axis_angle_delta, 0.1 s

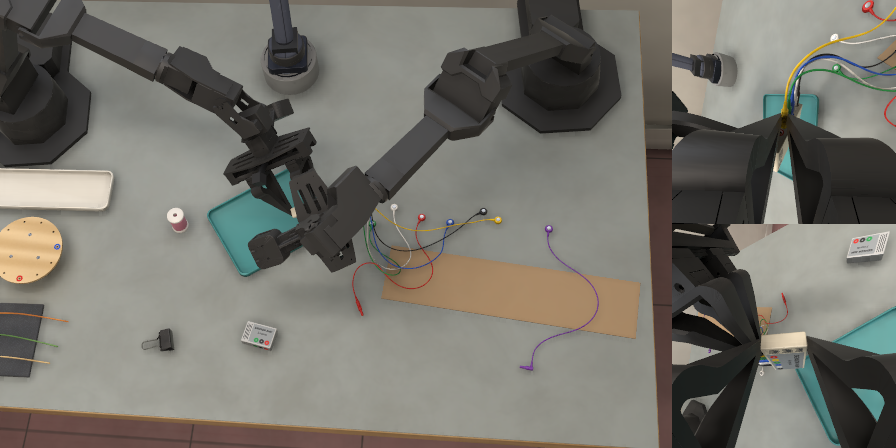R 339 30 138, 49 44 -75, 4 -88 -48, 39. L 345 67 133, -63 -7 -77, 71 34 -61, 4. Camera 1062 192 1541, -44 -7 -90, 2 100 -9

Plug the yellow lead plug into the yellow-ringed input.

right position: 0.0 0.0 0.0; rotation: 0.73 0.58 -0.37 0.1; gripper: 3.5
left position: 0.0 0.0 0.0; rotation: -0.65 0.06 -0.75 0.4; gripper: 0.0
